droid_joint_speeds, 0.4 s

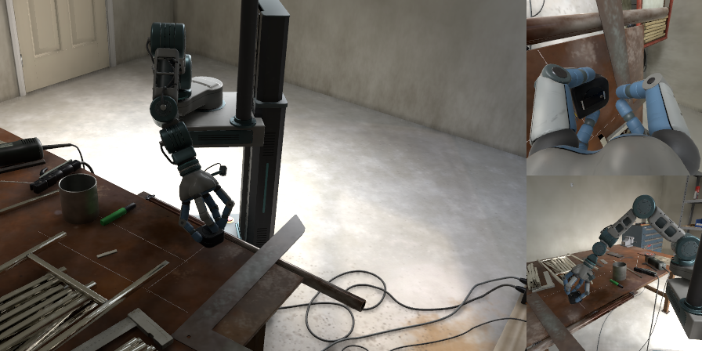R joints -50 -34 43 98 -25 5 15, 82 677 99, -37 54 -76, 29 84 46, 52, tips 0 -55 156, 17 0 148, 0 17 148, -53 0 157. Torso joints 535. Camera 236 1926 1002, -18 -84 -50, -98 17 7

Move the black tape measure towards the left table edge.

[-0.16, 0.09, 0.35, -0.29, 0.11, -0.11, 0.10, 0.77, 0.000, 0.000, 0.000, 0.000, 0.000, 0.000, 0.000, 0.000, 0.000, 0.000, 0.000, 0.000, 0.000]
